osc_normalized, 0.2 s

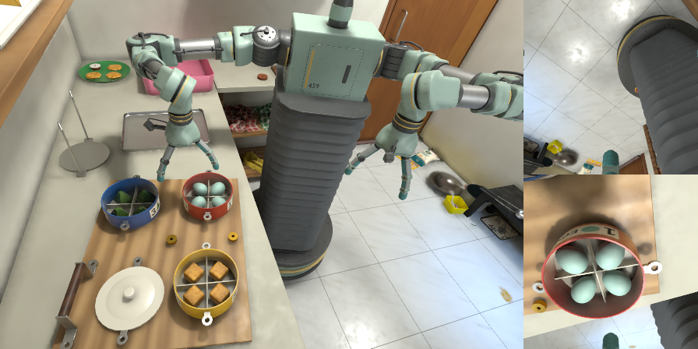R 368 -416 147, 0 0 -100, -83 55 0, 142, tips 0 -91 142, 78 45 142, -78 45 142. L 436 115 239, 0 0 -100, 0 -100 0, 142, tips 0 82 147, 71 -41 147, -71 -41 147. Base. Camera 1002 -231 732, -72 5 -69, -3 99 10

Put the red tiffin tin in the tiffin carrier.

[0.002, -0.005, -0.003, 0.000, 0.000, 0.000, -1.00, 0.000, 0.000, 0.000, 0.000, 0.000, 0.000, 0.000, 0.000, 0.000, 0.002, -0.005, 0.000, 0.000, 0.000, 0.000, -1.00, 0.000, 0.000, 0.000, 0.000, 0.000, 0.000, 0.000, 0.000, 0.000, -0.171, -0.068, 0.165]
